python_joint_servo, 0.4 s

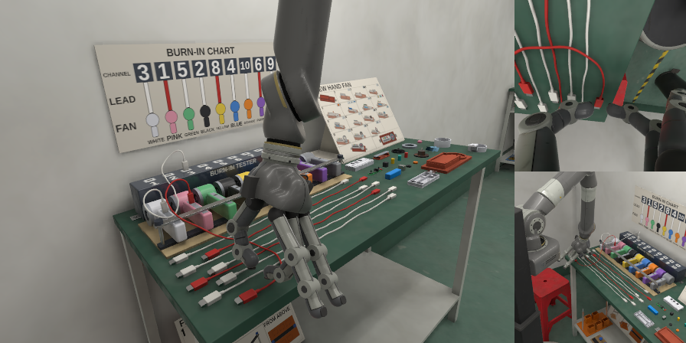R joints 11 56 10 118 73 14 113, 519 78 36, 11 33 -94, -95 31 0, 19, tips 0 -23 158, 30 119 162, 0 20 160, -30 124 157. Torso joints 904. Base. Camera 325 423 341, 45 -83 -33, -89 -45 -7
arm.servo_j([0.196, 0.969, 0.176, 2.054, 1.272, 0.238, 1.979])
arm.gripper.move(0.019)
arm.move_thumb(0.000, -0.023, 0.158)
arm.move_index(0.030, 0.119, 0.162)
arm.move_middle(0.000, 0.020, 0.160)
arm.move_ring(-0.030, 0.124, 0.157)
torso.move(0.904)
base.move(0.000, 0.000, 0.000)

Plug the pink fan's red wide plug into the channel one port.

arm.servo_j([0.232, 0.991, 0.220, 2.052, 1.339, 0.189, 1.943])
arm.gripper.move(0.020)
arm.move_thumb(0.000, -0.022, 0.158)
arm.move_index(0.030, 0.121, 0.160)
arm.move_middle(0.000, 0.021, 0.161)
